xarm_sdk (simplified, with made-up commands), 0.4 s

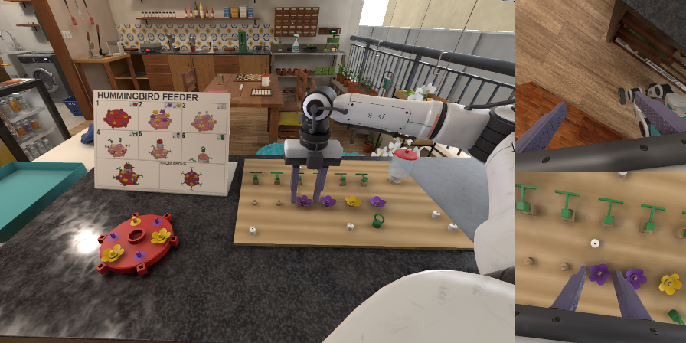R 406 -454 36, 0 0 -100, -66 -75 0, 51. L 352 408 278, 0 0 -100, 0 -100 0, 128. Base. Head -40 34. Camera 138 -57 437, 63 -53 -56, -65 -76 0
right.set_servo_cartesian([405.7, -454.2, 36.2, -179.9, 0.1, -41.5])
right.set_gripper_position(336)
left.set_servo_cartesian([352.4, 408.3, 278.1, 180.0, -0.1, 0.1])
left.set_gripper_position(850)
base.move(0.0, 0.0, 0.0)
head.move(-40.2, 34.3)

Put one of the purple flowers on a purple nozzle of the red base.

right.set_servo_cartesian([405.7, -454.2, 33.2, -179.8, 0.0, -41.5])
right.set_gripper_position(243)
head.move(-40.1, 34.3)
